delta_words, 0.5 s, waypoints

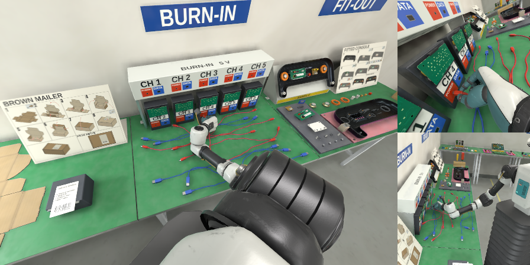R 51 644 660, -27 50 82, 95 0 31, 0, tips 15 34 125, 16 55 126, 7 44 69, -10 40 61, -21 40 55. Base. Head -49 49. Camera 688, 1 76 65, 100 -2 0

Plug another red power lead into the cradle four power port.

R left 3 up 1 away 5 close 1t503531486i506469484m500500495r500500496l500501496
